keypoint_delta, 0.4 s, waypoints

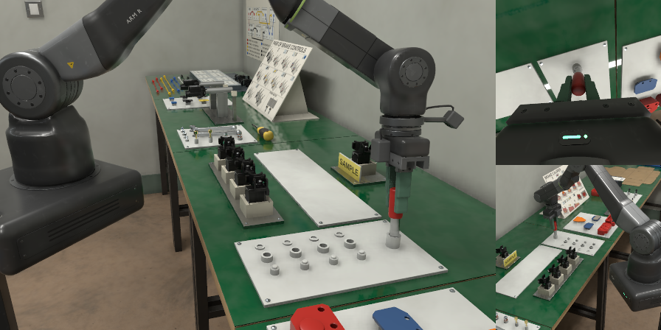R 257 325 667, 2 99 -14, 11 -14 -98, 23. Base. Camera 406, 0 35 94, 100 0 0

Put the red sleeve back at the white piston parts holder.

R502502478499496521497507541 B500500500
